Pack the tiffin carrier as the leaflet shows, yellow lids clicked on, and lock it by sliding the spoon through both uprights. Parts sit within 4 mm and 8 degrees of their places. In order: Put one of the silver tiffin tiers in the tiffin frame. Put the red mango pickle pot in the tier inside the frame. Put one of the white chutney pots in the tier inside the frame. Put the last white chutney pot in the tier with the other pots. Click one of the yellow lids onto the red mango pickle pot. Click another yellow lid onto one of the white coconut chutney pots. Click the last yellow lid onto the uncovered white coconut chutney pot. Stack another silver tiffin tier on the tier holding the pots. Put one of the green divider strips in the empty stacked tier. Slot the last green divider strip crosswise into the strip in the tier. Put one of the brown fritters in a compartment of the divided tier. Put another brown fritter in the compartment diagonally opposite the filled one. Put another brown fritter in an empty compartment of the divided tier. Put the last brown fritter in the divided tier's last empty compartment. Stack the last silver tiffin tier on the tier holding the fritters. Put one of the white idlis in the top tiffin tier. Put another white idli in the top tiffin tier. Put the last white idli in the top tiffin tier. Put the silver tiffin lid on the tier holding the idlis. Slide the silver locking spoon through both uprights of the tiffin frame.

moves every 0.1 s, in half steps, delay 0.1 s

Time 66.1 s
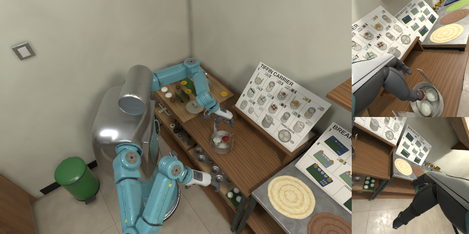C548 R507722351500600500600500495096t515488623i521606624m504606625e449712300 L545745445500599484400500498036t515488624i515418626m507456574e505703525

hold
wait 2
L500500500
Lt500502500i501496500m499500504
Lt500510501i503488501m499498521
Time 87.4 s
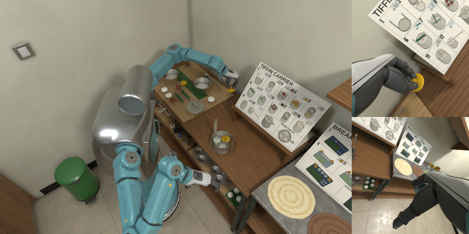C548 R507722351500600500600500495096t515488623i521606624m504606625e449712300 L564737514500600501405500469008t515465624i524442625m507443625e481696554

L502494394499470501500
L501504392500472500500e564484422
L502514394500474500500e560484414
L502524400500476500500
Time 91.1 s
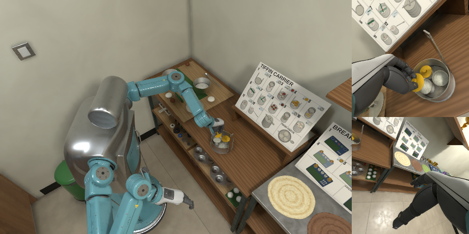C548 R480722335500600500600500495096t515488623i521606624m504606625e422712284 L537773456499600500422500437008t515465624i524442625m507443625e482708502

L500554500e499528493
L500538500e499520496
L500526500e500514494
L500512500
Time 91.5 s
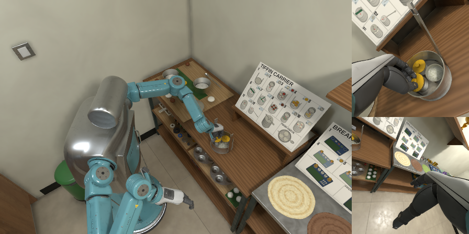C548 R480722335500600500600500495096t515488623i521606624m504606625e422712284 L537784456500600500422500437008t515465624i524442625m507443625e482714500

hold
hold
L500508500t500494498i499503499m499503499
L499514499
L497520500t500493498
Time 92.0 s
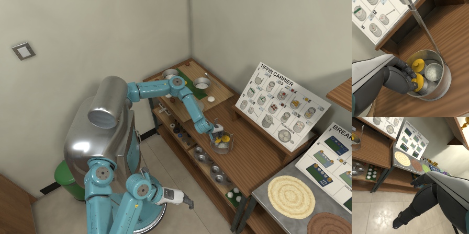C548 R480722335500600500600500495096t515488623i521606624m504606625e422712284 L537785456500600500422500437008t515465624i524442625m506443625e482715500

L497526500t500492498m500503499
L497528500t501491498i500504499m500504499
L496528501t502490497
hold
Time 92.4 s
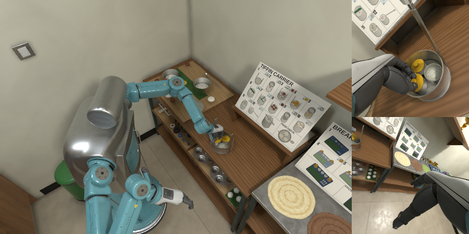C548 R480722335500600500600500495096t515488623i521606624m504606625e422712284 L538785455501600500422501437008t514465624i524442625m506443625e481716500

hold
L497520500
L497512500
L499506501
L499500501
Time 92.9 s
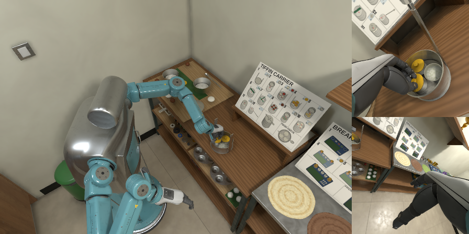C548 R480722335500600500600500495096t515488623i521606624m504606625e422712284 L538785455500600500422500437007t515465624i524442625m506443625e482716500

L499500501500500500500m500504498
hold
hold
hold
Lt500493498i499503499m500503499
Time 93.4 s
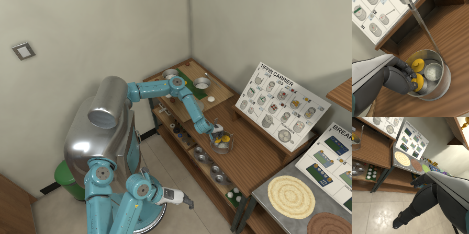C548 R480722335500600500600500495096t515488623i521606624m504606625e422712284 L537785456500600500422500437008t515465624i524442625m506443625e481716500

L500500500t500498500i500501500m500501500
Lt500501500i500499500m500499500
Lt500501500i500499500m500499500
Lt500502500i500498500m500498500
Lt500502500i500497500m500497500
L500500500t500504500i500496500m500496500
hold
Lt500502500m500497500
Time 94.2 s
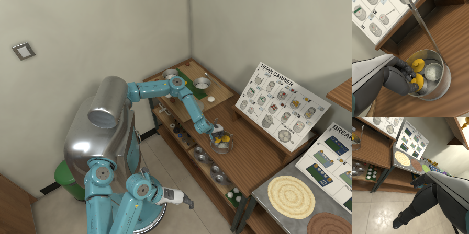C548 R480722335500600500600500495096t515488623i521606624m504606625e422712284 L537785456500600500422500437016t515469624i524437625m506438625e481716500

hold
hold
L500494500m500499500
L500488500i499500500
L500474500
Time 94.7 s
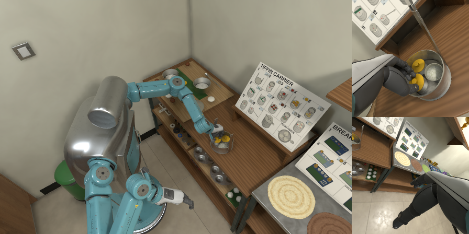C548 R480722335500600500600500495096t515488623i521606624m504606625e422712284 L537784456500600500422500437019t515470624i524436625m506436625e481715500

L500458500
L500430500e502458509
L500408500e501446510
L500394500e498444510
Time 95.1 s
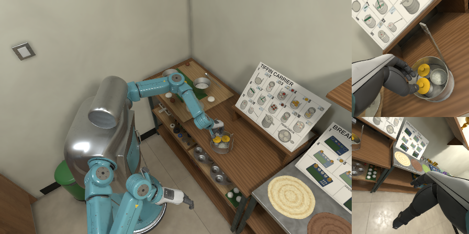C548 R480722335500600500600500495096t515488623i521606624m504606625e422712284 L537772456500600500422500437020t515470624i523436625m506436625e482710502

L500390503e497446508
L495396515e490450519
L488410535e482456534
L478444565500502500500e466470565
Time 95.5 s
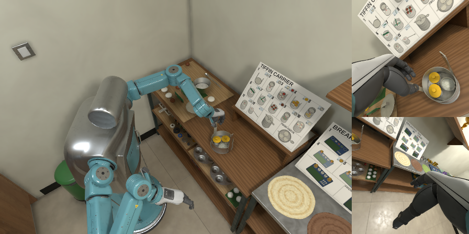C548 R480722335500600500600500495096t515488623i521606624m504606625e422712284 L537750458500600500422500437020t515470624i523436625m506436625e480699505

L469478592500504500500
L464502604500506503500
L464512607500506503500
L463518605501508501500
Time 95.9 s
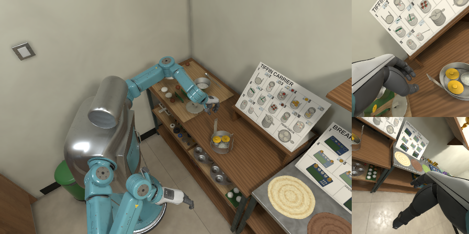C548 R480722335500600500600500495096t515488623i521606624m504606625e422712284 L530746477500600500420500440020t515470624i523436625m506436625e471696521

L463520605500508500500
L463522605500508500500e412512573
L464524604500508500500
L466526603500508500500
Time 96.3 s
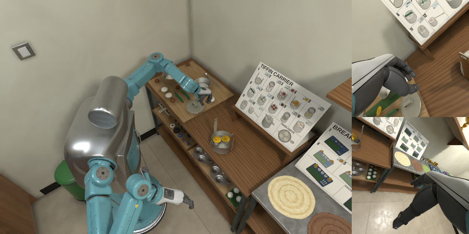C548 R480722335500600500600500495096t515488623i521606624m504606625e422712284 L522750500500600500416500445020t515470624i523436625m506436625e454699539

L464528604501508501500
L464528604501508501500
L463528603500508500500
L463530603500510500500
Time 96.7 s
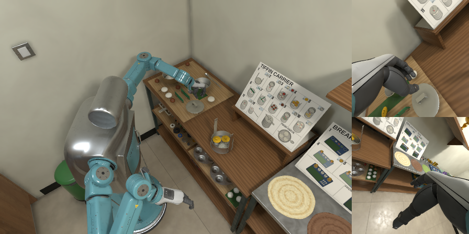C548 R480722335500600500600500495096t515488623i521606624m504606625e422712284 L514756522500600500413500450020t515470624i523436625m506436625e434703549

L466530603500510500500
L466530603500508500500
L464530601500508500500
L463530603500508500500
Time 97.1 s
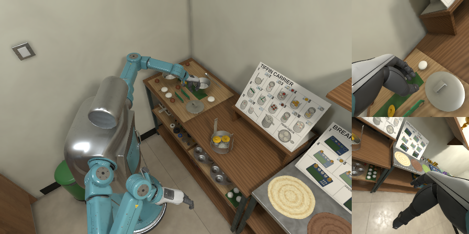C548 R480722335500600500600500495096t515488623i521606624m504606625e422712284 L507762544500600500410500457020t515470624i523436625m506436625e416706553

L464532604500508500500e455506500
Re501500501 L466532603500508500500e465508499
L464532601500508500500
L464532601500508500500
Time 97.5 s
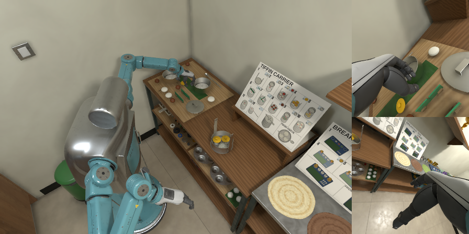C548 R480722335500600500600500495096t515488623i521606624m504606625e422713284 L499769566500600500407499462020t515470624i523436625m506436625e406707553

L463536603501508501500
L467532599501506499500
L468530593501506499500
L474524574
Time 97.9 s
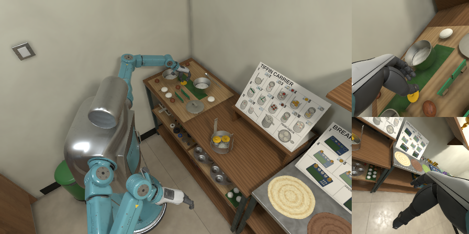C548 R480722335500600500600500495096t515488623i521606624m504606625e422713284 L492776588500600499406500467020t515470624i523436625m506436625e406707553

L484516551501504501500
L490508528
hold
hold
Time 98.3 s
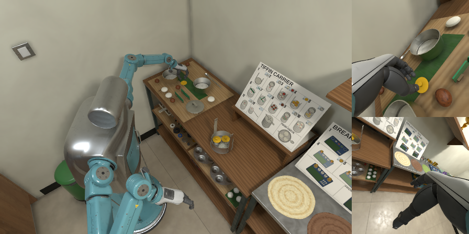C548 R480722335500600500600500495096t515488623i521606624m504606625e422712284 L488779597499600500405499469020t515470624i523436625m506436625e410707553

hold
L505520503500500497500t500502500i500498500m500498500
L508536506
L507540505
L504536502
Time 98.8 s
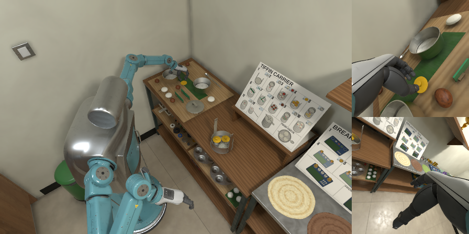C548 R480722335500600500600500495096t515488623i521606624m504606625e422713284 L489782598500600500405500469021t515471624i523435625m506435625e412708553

L501530501
L501524501
L500516500
hold
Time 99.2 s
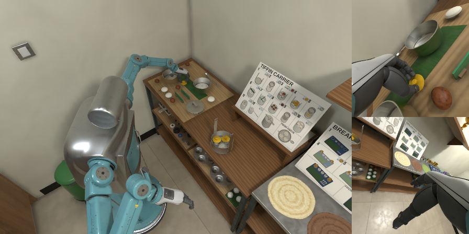C548 R480722335500600500600500495096t515488623i521606624m504606625e422713284 L490789598500600500405500469023t515473624i524434625m506434625e417708553

Li500499500
Lt501500500
Lt501497500i500502500m500502500
Lt500495500i500504500m500505500
hold
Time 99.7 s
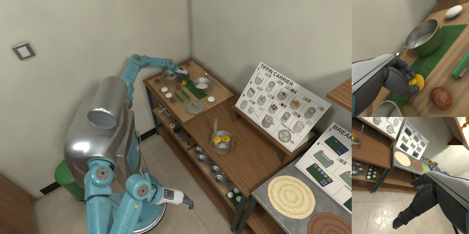C548 R480722335500600500600500495096t515488623i521606624m504606625e422713284 L490789598501600500405501469023t515473624i524435625m506435625e418708552

Lt500494500i500505500m500505500
Lt500493500i500505500m500505500
Li500505500m500505500
Lt500491499i500506500m500505500
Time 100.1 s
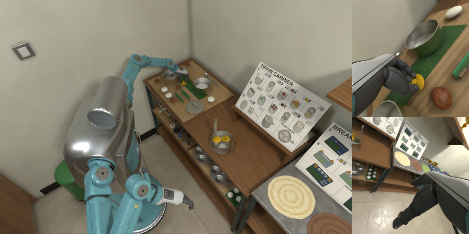C548 R480722335500600500600500495096t515488623i521606624m504606625e422712284 L490789598500600500405500469017t515472626i524439626m506441625e418708553

Lt500489499i500506500m500505500
Li500507500m500501500
Lt500488498i500508499
Lt500490498i499504499m500502499
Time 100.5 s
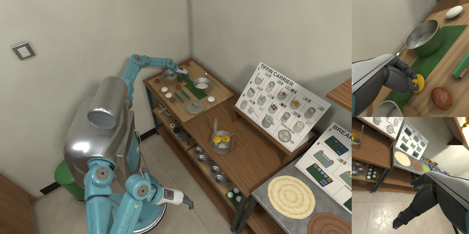C548 R480722335500600500600500495096t515488623i521606624m504606625e422712284 L490789598501600500405500469010t515469626i525444627m507444626e418708553

Lt501489497i498505498m500505498
Lt502485495i498506497m499507497
Lt502484495i498507497
L499508499
L499498499m500505498
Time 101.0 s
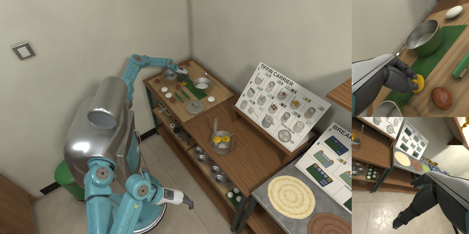C548 R480722335500600500600500495096t515488623i521606624m504606625e422713284 L490789598500600500405500469007t514467626i524445626m506445625e418708552

L502486496
L507460483
L512440465
L520434445500502500500
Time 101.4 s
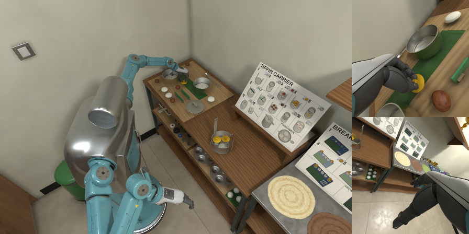C548 R480722335500600500600500495096t515488623i521606624m504606625e422713284 L491784596500600500405500469007t514467625i524445626m506445626e414708553

L526438426
L530442417500502500500
L531448411500502500500
L534456408500504500500
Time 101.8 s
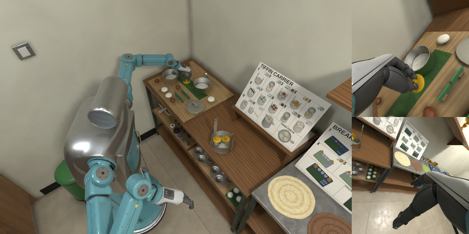C548 R480722335500600500600500495096t515488623i521606624m504606625e422713284 L496771580501600500404501471007t514467625i524445626m506445626e406706553

L534460406
L535464404499504501500
L535466404
L537468403499504501500
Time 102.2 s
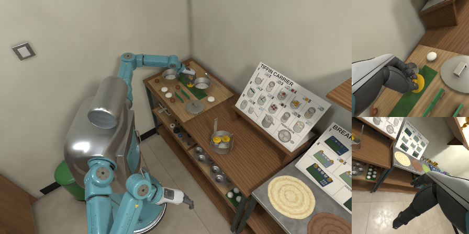C548 R480722335500600500600500495096t515488623i521606624m504606625e422713284 L504762560500600501404500473007t514467625i524445626m506445626e407705553

L536470402500504500500
L536472402499504499500
L536474402497504500500
L536474402499504501500
